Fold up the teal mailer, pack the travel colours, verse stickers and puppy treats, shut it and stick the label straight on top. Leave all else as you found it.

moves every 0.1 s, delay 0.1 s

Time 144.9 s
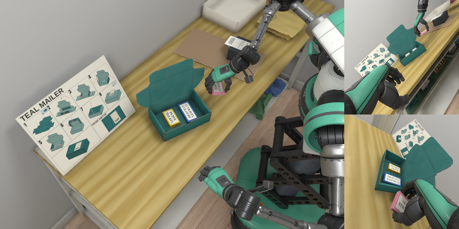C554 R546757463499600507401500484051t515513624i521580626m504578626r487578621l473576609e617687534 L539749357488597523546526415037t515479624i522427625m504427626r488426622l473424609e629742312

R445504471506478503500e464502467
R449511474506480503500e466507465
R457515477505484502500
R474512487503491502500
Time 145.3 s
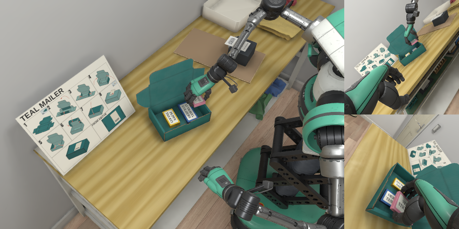C554 R526761452494599515410501455051t515513624i521580626m504578626r487578621l473576609e603689520 L539749357488597523546526415037t515479624i522427625m504427626r488426622l473424609e629742312

R490504496
R498500501499500501500
hold
hold
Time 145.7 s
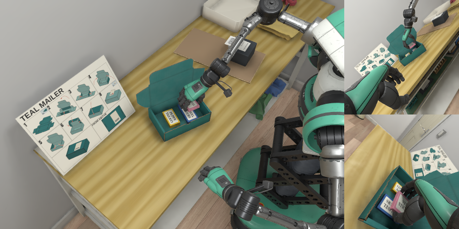C554 R523762451492599515412500453051t515513624i521580626m504578626r487578621l473576609e602690518 L539749357488597523546526415037t515479624i522427625m504427626r488426622l473424609e629742312

R498512499
R497524499
R497530499
R497527499e495514494
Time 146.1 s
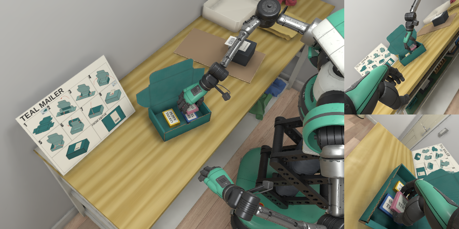C554 R522771450492599515412500453051t515513624i521580626m504578626r487578621l473576609e600695517 L539749357488597523546526415037t515479624i522427625m504427626r488426622l473424609e629742312

R499522499e496509494
R500515499
R500508500
R500503501500499500500
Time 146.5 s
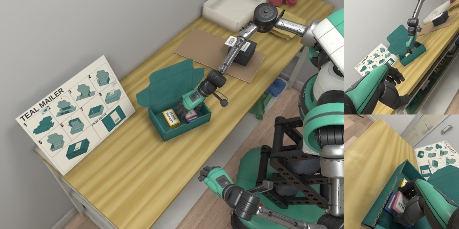C554 R522778450492599515412500453051t515513624i521580626m504578626r487578621l473576609e599698515 L539749357488597523546526415037t515479624i522427625m504427626r488426622l473424609e629741312

hold
hold
R500503500
R500505500
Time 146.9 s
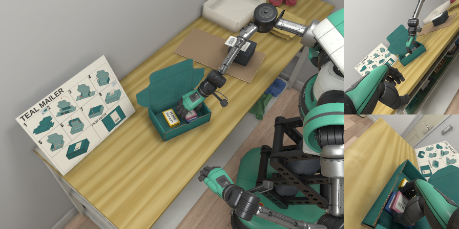C554 R522778450492599515412500452051t515513625i521579626m504577626r487578621l473576609e599699515 L539749357488597523546526415037t515479624i522427625m504427626r488426622l473424609e629741312

R500505500
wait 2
Rt500507500i500500499m500495499
Rt501500500i500501500m500499500
Rt500499500m500501500r500501500l500501500
Rt500499500i500502501m500502500r500502500l500502500
R501503501t500498500i500502500m500502500r500503500l500503500
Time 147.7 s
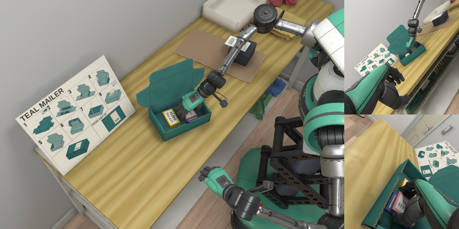C554 R521779450492599515412500452054t515511624i521581626m504579626r487579621l473577609e599699515 L539749357488596523546526415037t515479624i522427625m504427626r488426622l473424609e629741312

Rt500497500i500503500m500503500r500504500l500504500
Rt500491500i500508500m500510500r500509500l500512500
Rt500491500i500506500m500509500l500510500
hold
Rt500501500l500502499
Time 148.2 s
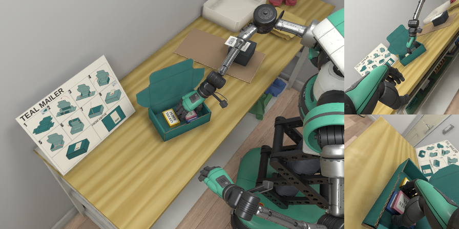C554 R522780450492599515412500452071t515503624i521588626m504588626r487588621l472589609e599699515 L539749357488597523546526415037t515479624i522427625m504427626r488426622l473424609e629741312

hold
Rt500503500
Rm500499500
hold
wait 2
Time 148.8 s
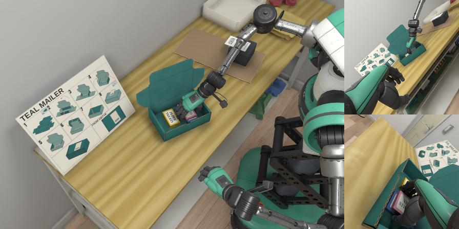C554 R522780450492599515412500452068t515505624i521588626m504588626r487589621l473587610e599699515 L539749357488597523546526415037t515479624i522427625m504427626r488426622l473424609e629741312

hold
R501499500
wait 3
R500477500
R501455500
R503445503499500501500e509469509
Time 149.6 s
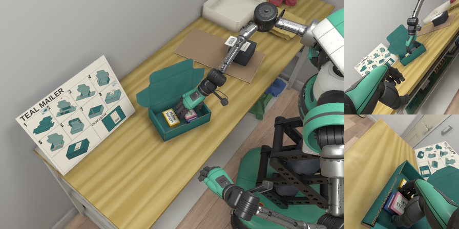C554 R522770450492599515412500452068t515505624i521588626m504588626r487589621l473587610e600695517 L539749357488597523546526415037t515479624i522427625m504427626r488426622l473424609e629741312

R509449507498500501500
R521459517494499503500
R532471527491499504500
R538479534489499505500
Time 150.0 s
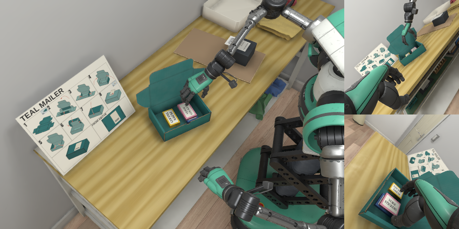C554 R530752457487599507413492452068t515505624i521588626m504588626r487589621l473587610e611687530 L539749357488596523546526415037t515479624i522427625m504427626r488426622l473424609e629742312

R541484535488498506500
R542486535487498506500e567510541
R539488532488498505500e564510530
R524492519492499503500
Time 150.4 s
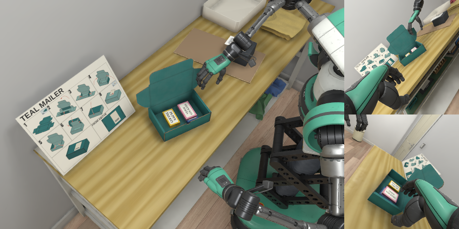C554 R546745472478597490415476452068t515505624i521588626m504588626r487589621l473587610e638691547 L539749357488596523546526415037t515479624i522427625m504427626r488426622l473424609e629741312

R508499506
hold
hold
hold
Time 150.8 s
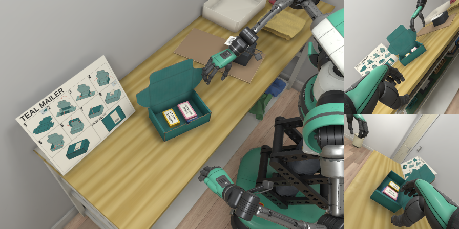C554 R548745473477597487416474453068t515505624i521588626m504588626r487589621l473587610e642692548 L539749357488597523546526415037t515479624i522427625m504427626r488426622l473424609e629742312

hold
R501500501
R501501501
R501501501
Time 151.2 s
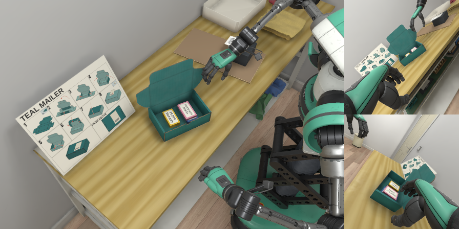C554 R549745473478597487416474453068t515505624i521588626m504588626r487589621l473587610e642692548 L539749357488597523546526415037t515479624i522427625m504427626r488426622l473424609e629741312

hold
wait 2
B500502499
B499506495
B498512489
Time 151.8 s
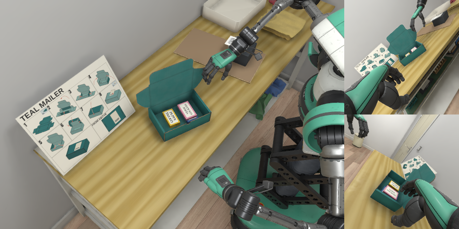C554 R549745474478597487416474453068t515505624i521588626m504588626r487589621l473587610e643692547 L539749357488597523546526415037t515479624i522427625m504427626r488426622l473424609e628742311

B498519484
B497526479
B496531474
B496536468
